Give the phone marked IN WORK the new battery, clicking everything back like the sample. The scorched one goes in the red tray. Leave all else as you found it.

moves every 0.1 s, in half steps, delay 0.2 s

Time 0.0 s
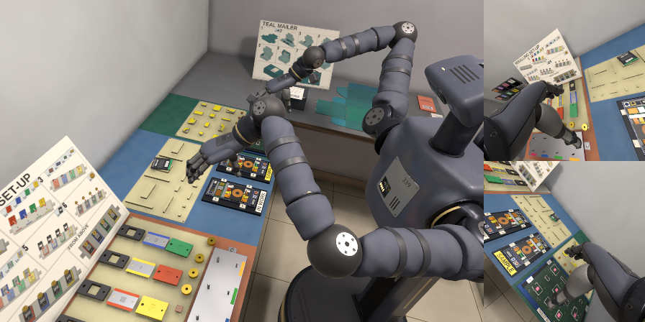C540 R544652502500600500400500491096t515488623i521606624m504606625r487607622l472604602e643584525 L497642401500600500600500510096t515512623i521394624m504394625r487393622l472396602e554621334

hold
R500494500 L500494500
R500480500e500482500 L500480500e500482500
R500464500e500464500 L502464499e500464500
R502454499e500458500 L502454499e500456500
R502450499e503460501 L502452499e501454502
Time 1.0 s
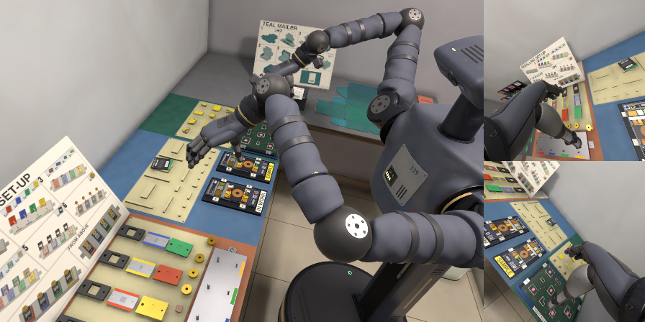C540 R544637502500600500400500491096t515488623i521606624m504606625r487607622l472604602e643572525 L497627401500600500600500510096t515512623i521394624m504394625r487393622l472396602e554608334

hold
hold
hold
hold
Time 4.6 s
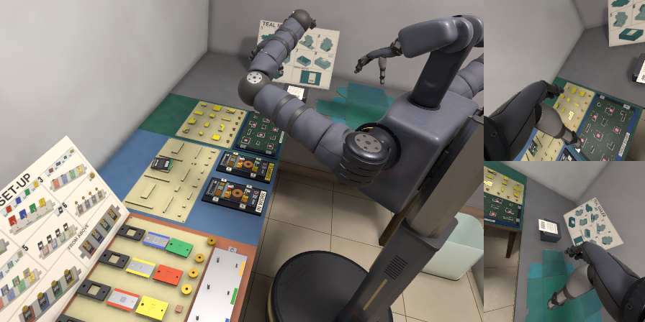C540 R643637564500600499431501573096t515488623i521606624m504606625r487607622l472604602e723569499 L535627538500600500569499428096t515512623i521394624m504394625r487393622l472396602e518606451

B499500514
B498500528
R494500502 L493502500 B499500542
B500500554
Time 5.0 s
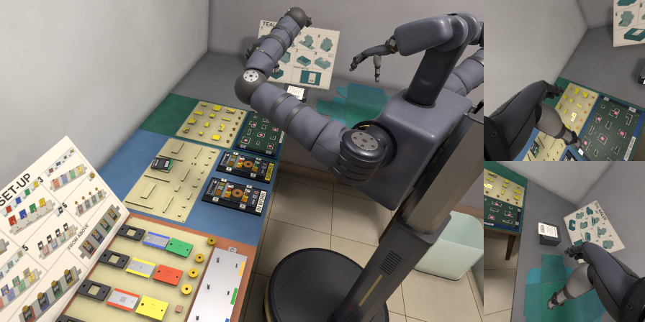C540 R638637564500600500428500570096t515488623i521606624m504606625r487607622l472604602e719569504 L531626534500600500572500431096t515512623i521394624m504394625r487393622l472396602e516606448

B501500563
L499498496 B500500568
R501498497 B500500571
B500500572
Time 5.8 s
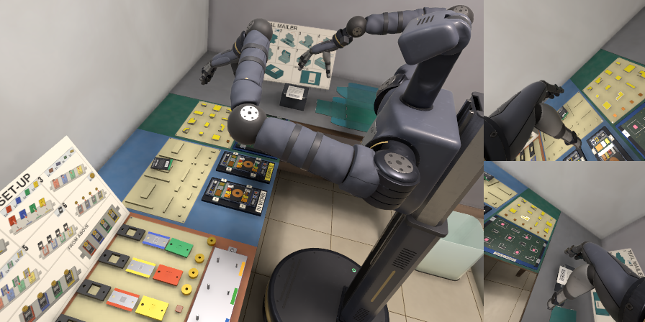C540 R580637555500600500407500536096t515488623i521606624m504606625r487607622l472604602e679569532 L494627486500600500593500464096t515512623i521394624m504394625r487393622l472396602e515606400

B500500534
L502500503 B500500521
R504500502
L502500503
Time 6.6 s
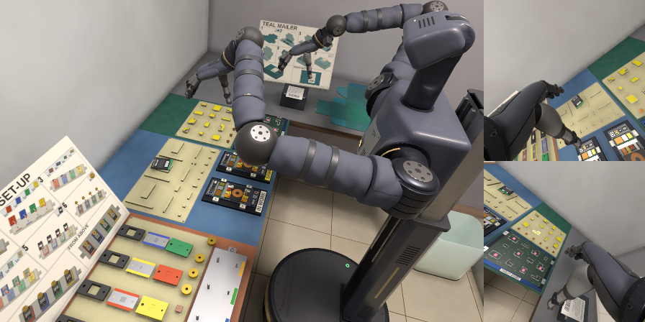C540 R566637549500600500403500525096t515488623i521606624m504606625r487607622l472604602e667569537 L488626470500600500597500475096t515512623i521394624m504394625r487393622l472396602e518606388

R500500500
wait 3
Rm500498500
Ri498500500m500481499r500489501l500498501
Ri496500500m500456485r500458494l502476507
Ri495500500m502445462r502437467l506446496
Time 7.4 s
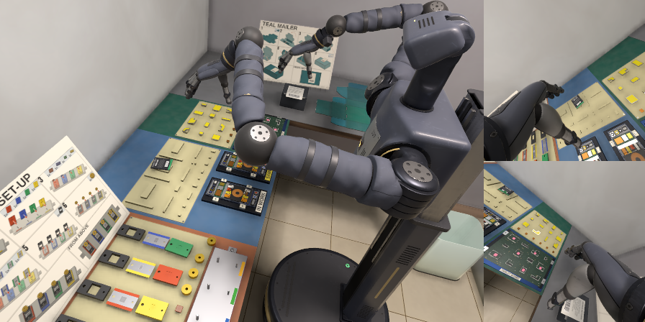C540 R566637549500600500403500525096t515488623i521606624m504605625r487606622l472604602e667569537 L488626470500600500597500475096t515512623i521394624m504394625r487393622l472396602e518606388

Rm502460456r503450448l507439468
Ri498500500l505462455
Rl501489465
Rm500499494l500500486
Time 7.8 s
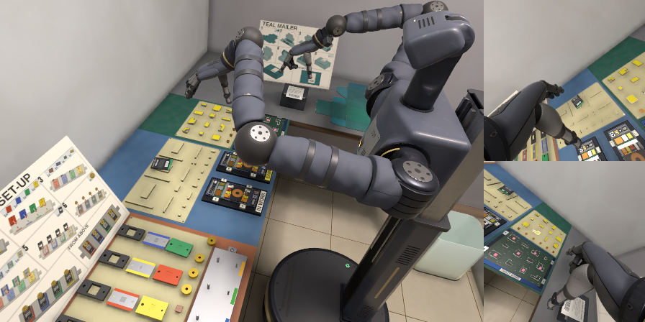C540 R566637549500600500403500525072t515488623i516604624m506544581r490540575l479538577e667569537 L488626470500600500597500475096t515512623i521394624m504394625r487393622l472396602e518606388

Rm500500495r500501495l501500495
Rl501501497 Lm500502500
Rl500501497 Li498500500m500519499r500511501l500502501
Rl500501499 Li496500500m500544485r500542494l502524507
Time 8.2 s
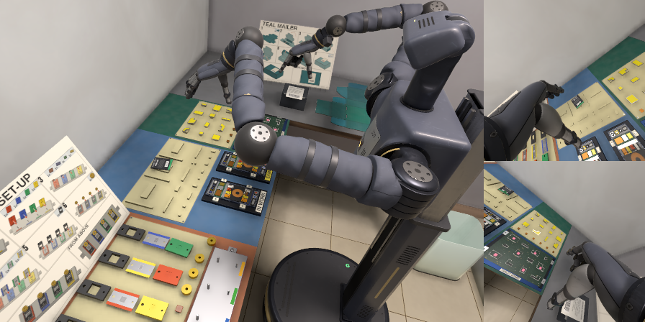C540 R566637549500600500403500525072t515488623i515606624m506543575r490540568l479538562e667569537 L488626470500600500597500475096t515512623i521394624m504394625r487393622l472396602e518606388

Li495500500m501555462r502563467l506554496
Lm502540457r503550448l507561468
Li498500500m502517469l505538455
Lm501504488l501511465
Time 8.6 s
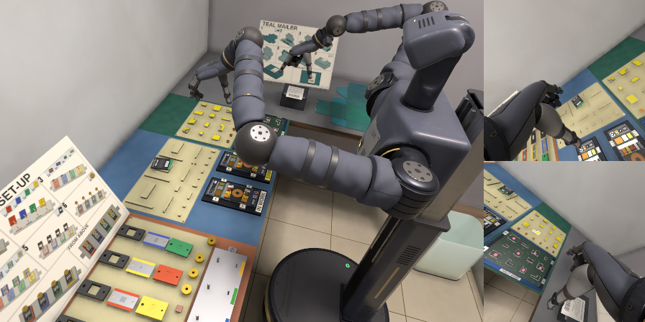C540 R566637549500600500403500525072t515488623i515606624m506544574r490541566l479539560e667569537 L488626470500600500597500475073t515512623i516395624m505452591r489457590l477451597e518606388

Lm500501494l500500486
Lm500500495r500499495l501500495
L499502498l501499497
L498506494499502496500l500499497
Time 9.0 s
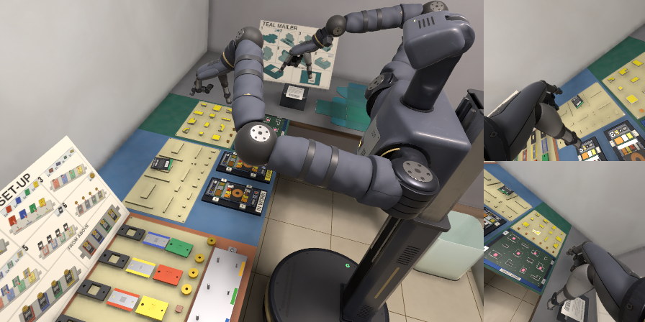C540 R566637549500600500403500525072t515488623i515606624m506544574r490541566l479539560e667569537 L488626470500600500597500475072t515512623i515395624m506456577r490460570l478462563e518606388

L496516483497508488500r500500499l500499499
L493526471495512482500e494526477
L491534461496518476500e493538471
Re500502500 L488544450499522469500e494548466
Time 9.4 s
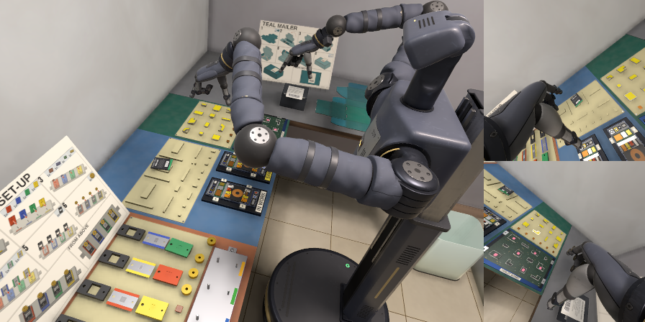C540 R566637549500600500403500525072t515488623i515606624m506544574r490541566l479539560e667569537 L488630467508600498595492470072t515512623i515394624m506456574r490459566l479461560e518609385

L489552440500528464500e496556455
L488556431504534463500e498562453
L489556423510538462500e503568447
L490560413516540463500e509568438
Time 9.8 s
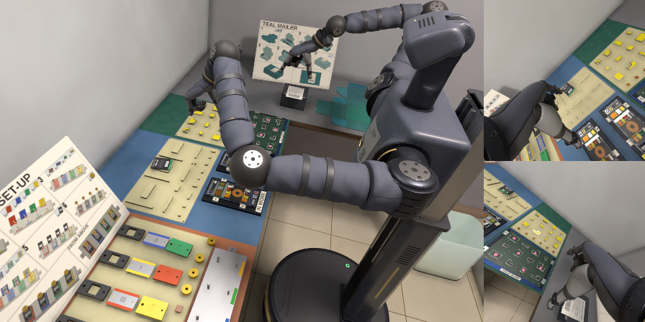C540 R566637549500600500403500525072t515488623i515606624m506544574r490541566l479539560e667569537 L486639456529596494584472454072t515512623i515394624m506456574r490459566l479461560e517621376

L492560405525540466500e515568430
L493558399533540471500e521570431
L494556394539538479500e527566429
L495552392543534486500e534560429
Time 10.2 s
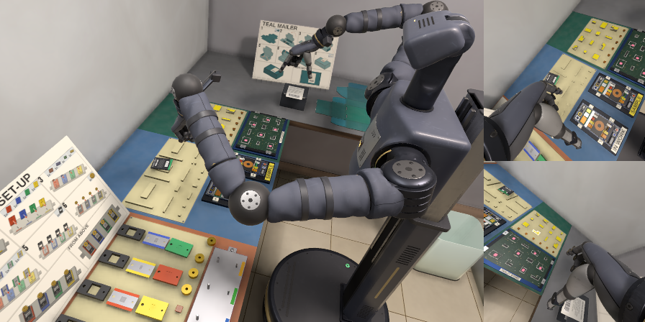C540 R566637549500600500403500525072t515488623i515606624m506544574r490541566l479539560e667569537 L485652436552585496556462427072t515512623i515394624m506456574r490459566l479461560e520636361

L496546390546528493500
L497542391548524499500
L499538395548518507500
L501532401544512512500
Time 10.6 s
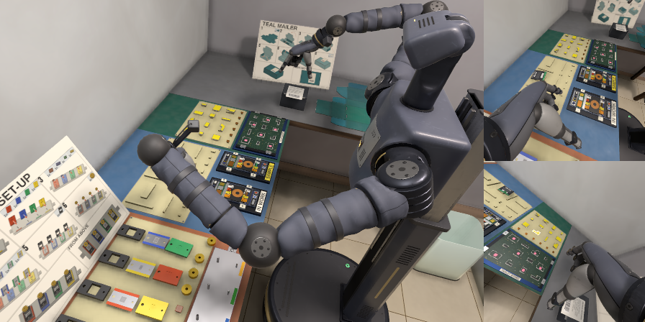C540 R566637549500600500403500525072t515488623i515606624m506544574r490541566l479539560e667569537 L485663412560579511534487407072t515512623i515394624m506456574r490459566l479461560e528649346

L503524407538508513500
L503518418533506517500
L502514431526504517500
L502510446519500514500e524504467
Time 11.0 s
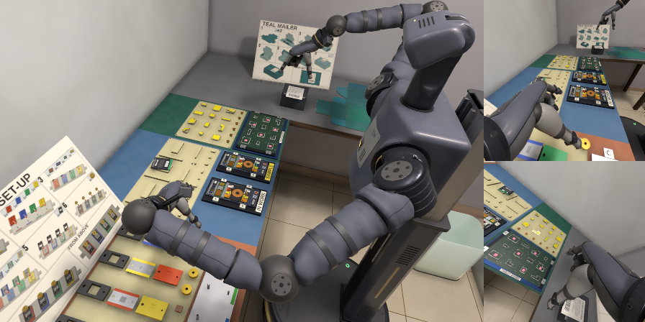C540 R566637549500600500403500525072t515488623i515606624m506544574r490541566l479539560e667569537 L485669392554578532525521405072t515512623i515394624m506456574r490459566l479461560e537655334

L503504462515500512500e518500473
L501502476509500506500
L501502490504500502500
hold
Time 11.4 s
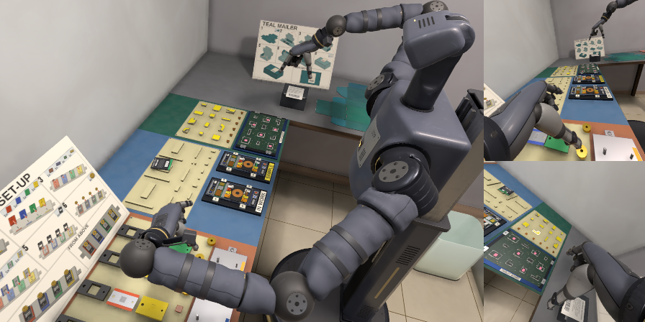C540 R566637549500600500403500525072t515488623i515606624m506544574r490541566l479539560e667569537 L485671381546578543522537410072t515512623i515394624m506456574r490459566l479461560e541656329

hold
hold
Rt500505501i500495501 L500510500t500495501i500505501
Rt500512501i500489501 L500522500t500488502i500511502
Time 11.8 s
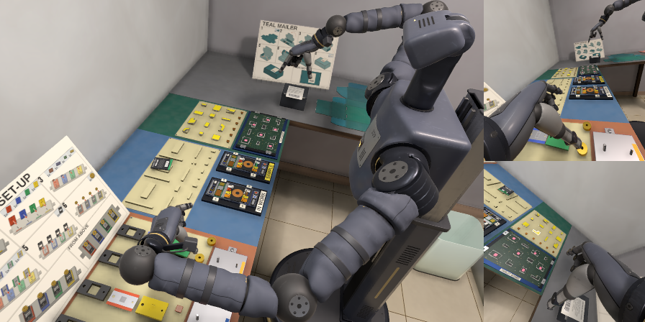C540 R566637549500600500403500525072t515488623i515606624m506544574r490541566l479539560e667569537 L485671381546578543521538410072t515512623i515394624m506456574r490459566l479461560e542656329

Rt500512501i500488501 L500536500t500488501i500512501
Rt500511499i500486494 L500544500t500489499i500513495
Rt500510493i500487487 L500540500t500490493i500511490
Rt500513485i500487483 L501528502t500489486i501513483
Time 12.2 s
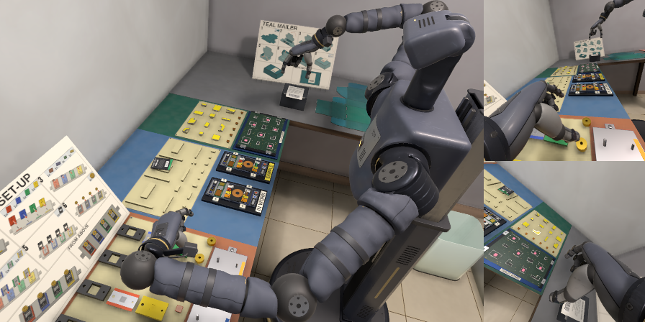C540 R566637549500600500403500525047t515503624i515587622m506544574r490541566l479539560e667569537 L485679380546578543522538410048t515497624i515412623m506456574r490459566l479461560e542658330

Rt501511484i501490488 L500514500t501489484i501511487
Rt501511489i501490495 Lt501490488i501510493
Rt501511495i501490499 Lt501488494i501509498
Rt501510498i502488500 Lt500490498i501512500
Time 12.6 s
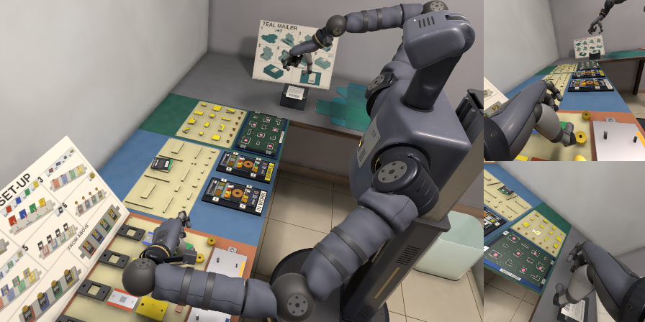C540 R566637549500600500403500525027t516516608i516574607m506544574r490541566l479539560e667569537 L485682380546578543521538410028t517484608i517425608m506456574r490459566l479461560e542659331

Rt501510499i501495500 Lt501490500i501510500
Ri501495500 Lt501493500i501505500
R498504501i500497500 Li501503500
R497508502497500499500t500499500i500497499e499516513 Lt500499500i500501500
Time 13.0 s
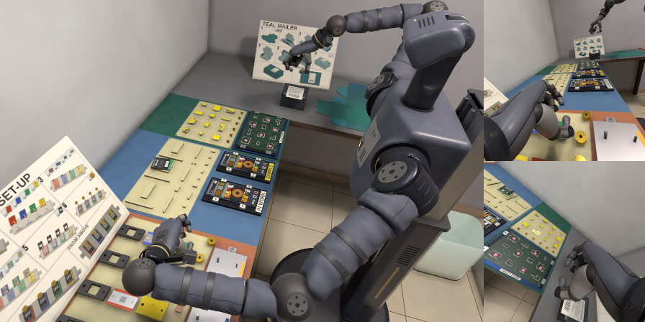C540 R566637549500600500403500525010t517529606i518564608m506543574r490541566l479539560e667569537 L485682380546578543521538410010t517472607i518437608m506456574r490459566l479461560e542659331

R495514503t500503498i501490496m500500498r500500498l500500498e499526520 Lt500500498i501507497m500500499r500500499l500500499
R493518504496500501500t500502500i500499500m501500500r500499500l500500499e497530524 Lt500500499i500501500m500500501r500501500
R491524504494500499500t500502500i500499500m500500501e493532529 Lt500497499i500503499m500500501
R486528504492500498500t501508497i501495498m500500499r500500499l500500499e489540534 Lt501490497i501507497m500500498r500500498l500500498
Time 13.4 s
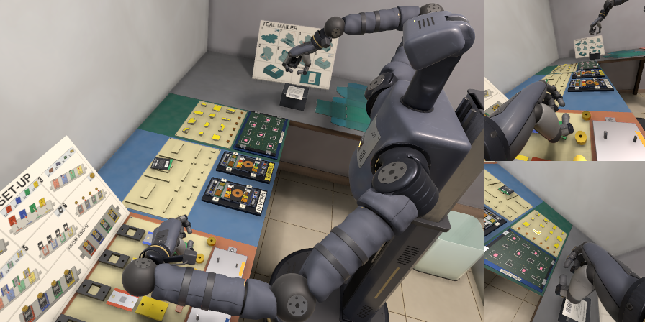C540 R565640550500600497403501525004t517532606i518559606m506543573r490540566l479539559e667574541 L485682380546578543521538410006t518470605i519441607m506457574r490460566l479461559e542659331

R483532504492500498500t500501501i500502501m500500501r500501500l500500501e486546536 L500502500499502498500t500499500i499500500m500499500r500499500l500500501
R479536502493500497500e482554538 L501500502t500501502i499496502m500500501l500500501
R476542499493500497500i499505502r500500501e476560540 L501500502500500500500r500500501
R472546497492500498500e472566541 Lt500501501
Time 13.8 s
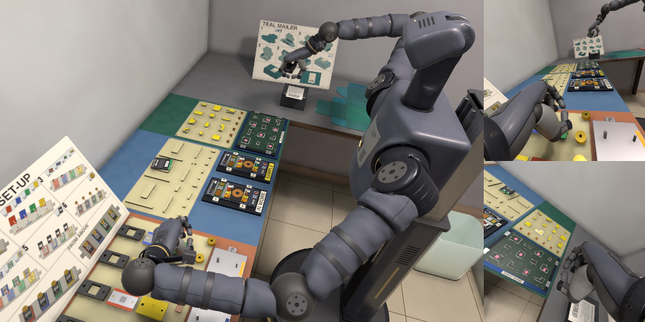C540 R562647550502600492403504525002t518534606i519560607m506543574r490540566l479539559e663584549 L485682381547578542521537409002t518466605i518442607m506456574r490459566l479461559e542659331

R468550492492500498500e466572539 Li500499500
R462554487493500497500e458576538
R456556481492498496500e448578534 L500500500
R450556476494498494500e442584532
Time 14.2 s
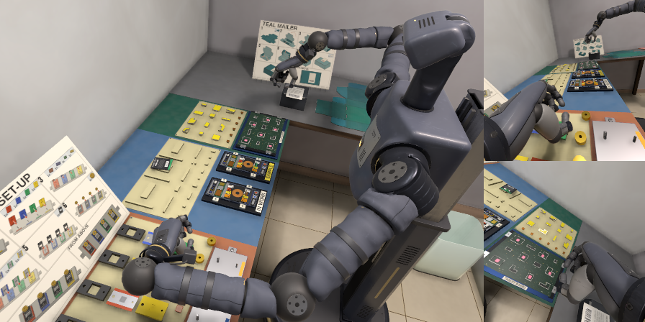C540 R554658548504599485403507524004t517533607i518561608m506543574r490540566l479539560e656600557 L485682381546578543521537410004t518467606i518439608m506456575r490460566l479461560e542659331

R446558469495498496500
R442556460495498496500
R439554452497498495500
R433552443499498496500e415582502
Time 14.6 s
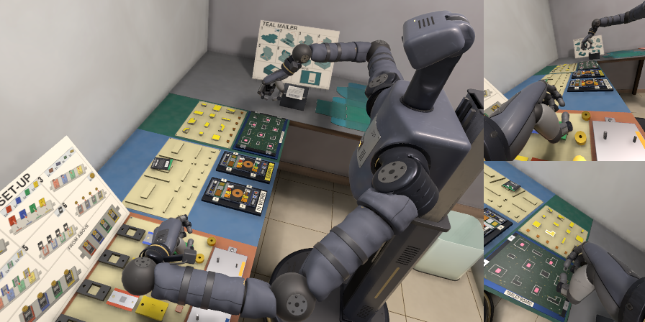C540 R541672540509598480403513522004t517533607i518561608m506543574r490540566l479539560e641618563 L485682381546578543521537410005t518467606i518439608m506456575r490460566l479461560e542659331

R431548436501498497500e409572493
R429540427502496499500e406566486
R432536420503496498500
R433530415504496499500
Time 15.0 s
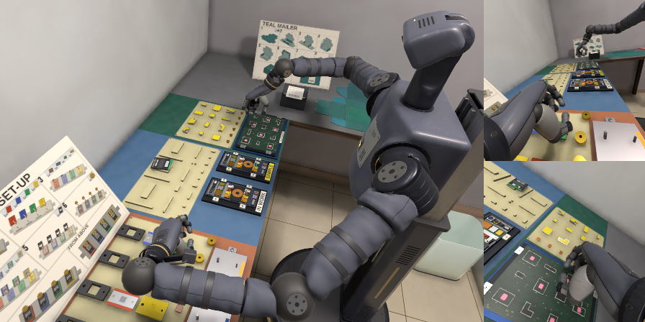C540 R527681527511597480403515520004t517533607i518561608m506543574r490540566l479539560e621635562 L485682381546578543521537410005t518467606i518439608m506456575r490460566l479461560e542659331

R433522410506496501500
R437514405507498503500
R442506402508498504500
R446500401508498504500
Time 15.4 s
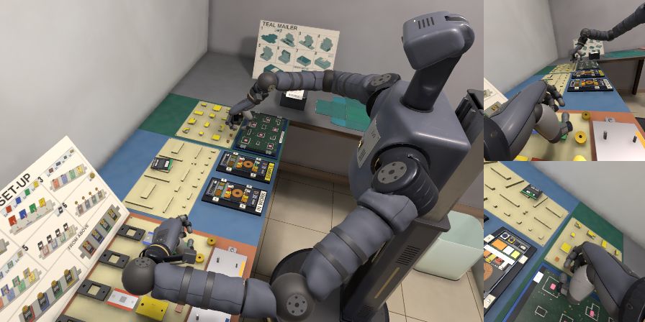C540 R513687507512598484403515518004t517533607i518561608m506543574r490540566l479539560e599647553 L485682381546578543521537410005t518467606i518439608m506456575r490460566l479461560e542659331

R451494401509498506500
R456490402509498506500
R461484406508498509500
R469482410508498509500
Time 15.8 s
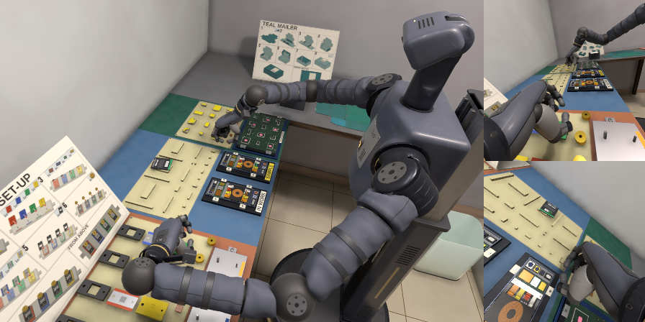C540 R500685483508599492402509517004t517533607i518561608m506543574r490540566l479539560e580652539 L485682381546578543521537410005t518467606i518439608m506456575r490460566l479461560e542659331

R474480414507498510500
R478478421507500510500
R484478429507500510500
R487478437504500509500
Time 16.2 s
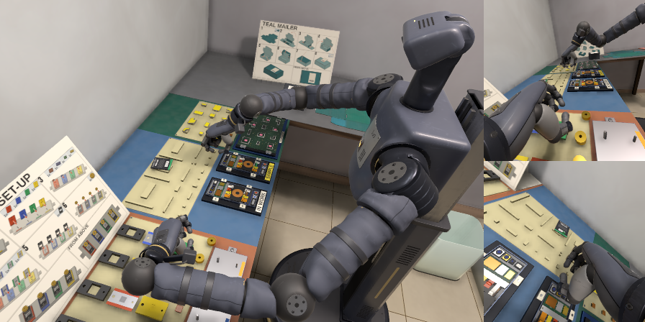C540 R495681466502600497401502516004t517533607i518561608m506543574r490540566l479539560e568653526 L485682381546578543521537410005t518467606i518439608m506456575r490460566l479461560e542659331

R491480443503500508500e474502455
R493482454504500507500e481502460
R496486465503500505500
R498490475501500504500
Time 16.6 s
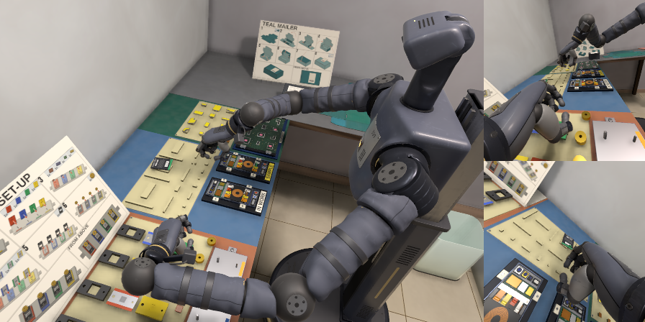C540 R492677454495600500401495516004t517533607i518561608m506543574r490540566l479539560e561652515 L485682380546578543521537410005t518467606i518439608m506456575r490460566l479461560e542659331

R499494484
R500496493501500502500
hold
hold
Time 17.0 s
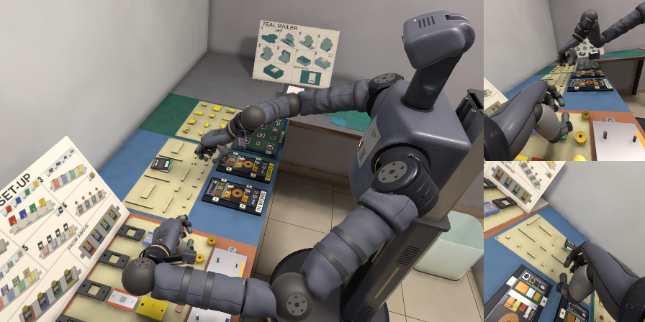C540 R492675450493600501402493516004t517533607i518561608m506543574r490540566l479539560e560652512 L485682381546578543521537410005t518467606i518439608m506456575r490460566l479461560e542659331

R501502502
R501514502
R501530502
R500550500
R500560500498498501500
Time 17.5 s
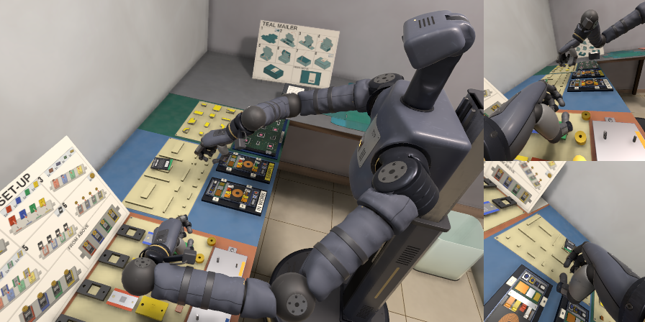C540 R492677450493600501402493516004t517533607i518561608m506543574r490540566l479539560e561653512 L485682381546578543521537410005t518467606i518439608m506456575r490460566l479461560e542659331

R500552500
R500536500500500500500
R502520499
hold
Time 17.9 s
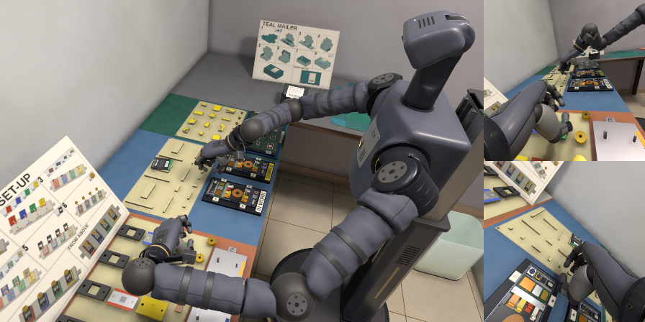C540 R492689450493600501401493516004t517533607i518561608m506543574r490540566l479539560e564659512 L485682381546578543521537410005t518467606i518439608m506456575r490460566l479461560e542659331

hold
hold
R501494502 L504502514499498503500t500495500i501505500
R501490502 L509504532
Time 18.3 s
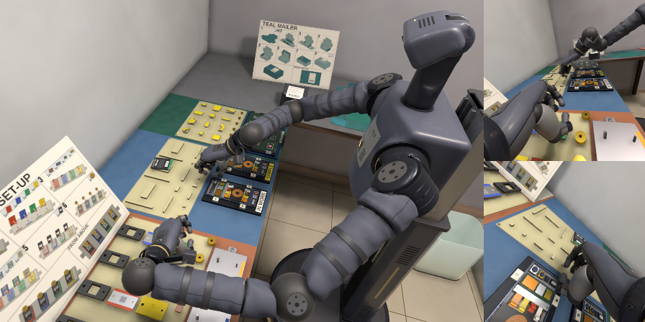C540 R492690450493600501402493516004t517533607i518561608m506543574r490540566l479539560e564659512 L485682380546578543521537410005t518467606i518439608m506456575r490460566l479461560e542659331

R506486501 L516506557497500502500i501505500
R513486498 L521510578494500502500i500505500
R524494496 L525512591492498503500i500505500
R533504495499498498500e507504510 L528512596493496504500t500499500i500504500e507522514
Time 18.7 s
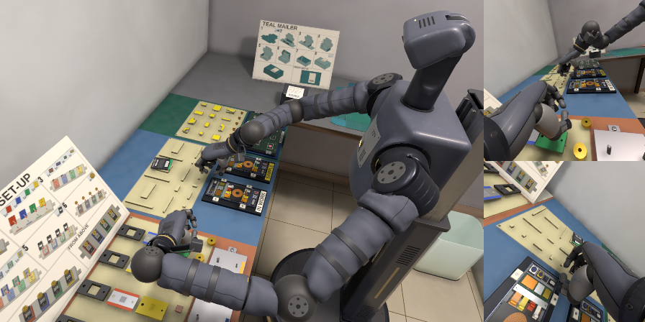C540 R493688450493600501402493516004t517533607i518561608m506543574r490540566l479539560e564659513 L488684392544580541521535409000t518462606i519445608m506456575r490460566l479461560e544663333

R540510495 L528512599493498504500t499497500
R544512494 L527512598493498504500t500496500
R542514494501498497500 L527512598493498504500t500496500
R535514496 L527514598493498504500t501498498i501504498m500500499
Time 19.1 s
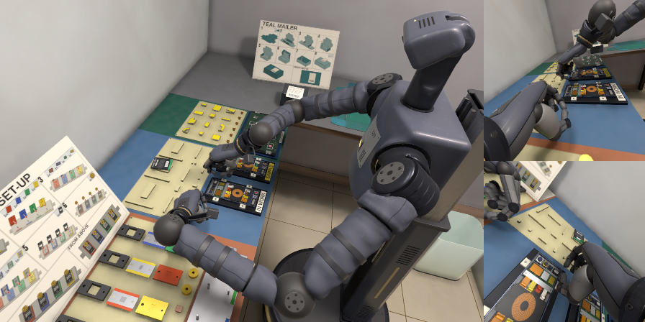C540 R503690448494600500401494515004t517533607i518561608m506543574r490540566l479539560e567661515 L494687416541584536521530407000t517460607i519448609m506457574r490460566l479461560e545668338

R524516496 L524520590495498503500i501504498m500500497r500500498l500500498
R512518497 L521528575495498503500r500500497
R503516498 L514530550t500498499m500500497l501500497
R502512499 L506528527m500500497r500500497l501499498
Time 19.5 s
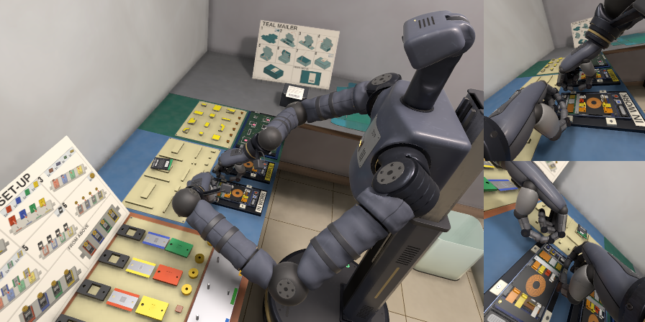C540 R507693448494600501401494514004t517533607i518561608m506543574r490540566l479539560e569663516 L499691433539586533521526406000t518460606i520449608m506456572r490460564l478461558e544672347

L501518509m500500497l500499498
L501504502r499499498
R500500500
Lt500498499i500502499
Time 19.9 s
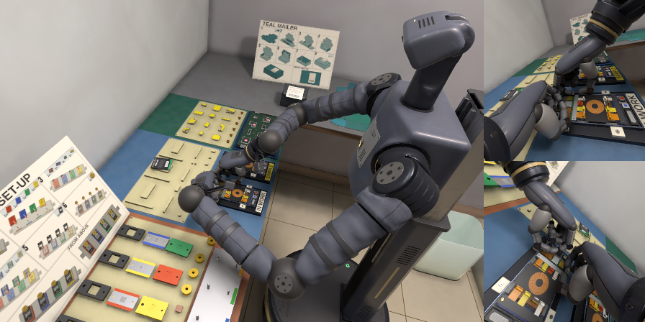C540 R507695448495600501401495514004t517533607i518561608m506543574r490540566l479539560e570664516 L500695437539586533522526406000t518461606i520449608m506456569r490459561l479460556e544673349

L499500498
R500506500 L499504498
R500512500 L500508500
R500514500 L501510502
R498512501 L501514502i500501498
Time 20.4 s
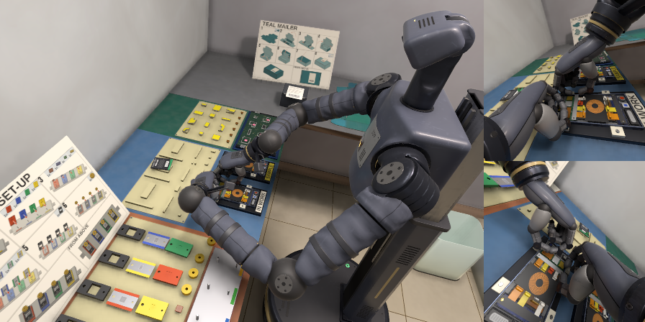C540 R507696447495600501401495514004t517533607i518561608m506543574r490540566l479539560e570665515 L500696437538586533522526406000t518461606i519449608m506457568r490459561l478460555e545673349

R497510499
Lt500499499
L501512502
hold
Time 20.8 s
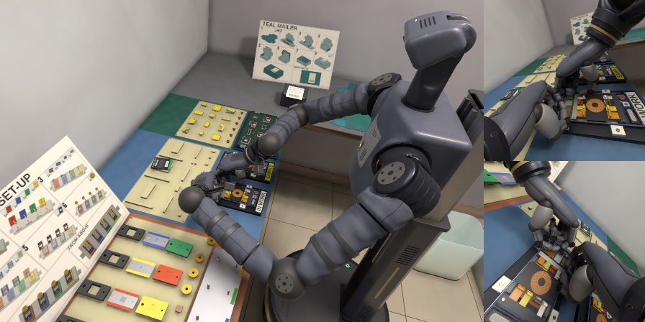C540 R507697447494600501401494514004t517533606i518561607m506543574r490540566l479539560e570665515 L500696437538587533522526406000t518460605i519448607m506457568r490459561l478460555e544673349

R500506500t500504500i500497501 Lt499499500
Rt500505500i500496501
hold
R500506500t501498500i501495500
Ri501495500
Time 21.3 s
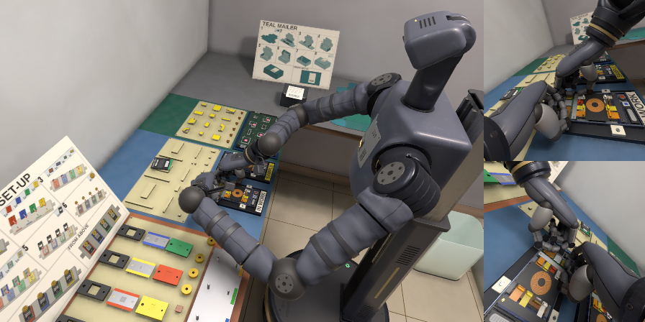C540 R507697447494600500401494514000t517536606i518559608m506543574r490540566l479539560e570665515 L500696437538587533522526406000t519460605i519448607m506457568r490459561l478460555e544673349

hold
Ri500496500
Rt500499500i500496500
Rt500502499i500499499m500500499r500500499l500500499
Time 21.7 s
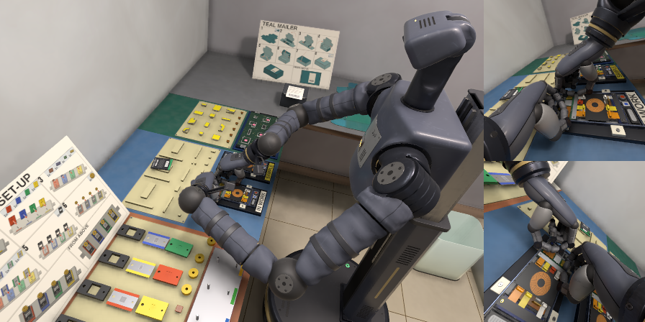C540 R507697448494600501401494514000t518534606i519554607m506543574r490540566l479539560e570665515 L500696437538587533522526406000t519460605i519448607m506457568r490459561l478460555e544673349

Rt500505498i500498498m500500497r500500497l501500497
hold
Rm500500497r500500497l501500497
Rt501503499m500500497r500500497l500500497
Rm500500497
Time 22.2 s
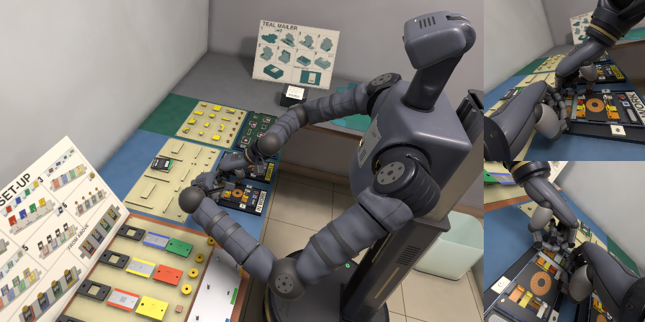C540 R507697448494600501401494514000t517536606i519555607m507543571r490540563l479539556e570665515 L500696437538587533522526406000t519460605i519448607m506457568r490459561l478460555e545673349

Rm500500497r500500497l500501498
Rt501504499i501495499m500500497l500501498
Rt501507497i501493497m500500497r499501498
Rt501509496i502491496m500500497r499501498l500501498
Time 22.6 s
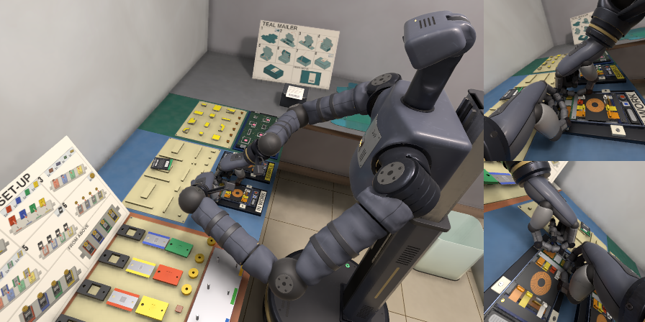C540 R507697448494600501401494514000t517536606i519555607m507543567r491540560l479540554e570665515 L500696437538587533522526406000t519460605i519448607m506457568r490459561l478460555e545673349

R500504500i502491495
R502502499m500501498r500501498 Lt499500500
R501500497l500501499
R501498497r500501499 Li501501500
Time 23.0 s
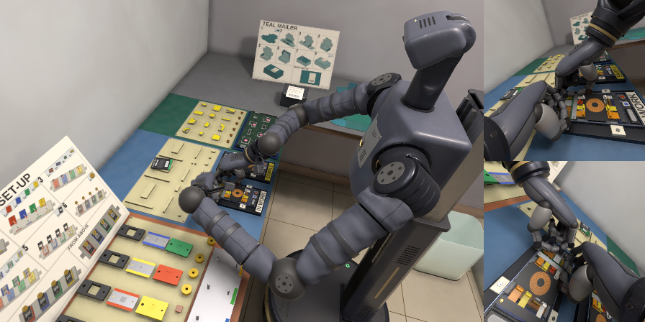C540 R507697448494600501401494515000t518536606i520555608m507544564r490541557l478541552e570665515 L500696437538587533522526406000t519460605i519449607m506457568r490459561l478460555e545673349

R501494497
R501492497
R501490497i500490494m500501499r500501499e494490502
Li500502499
R498494501t501504497i500494496 Lt499499500m500500499l501500499
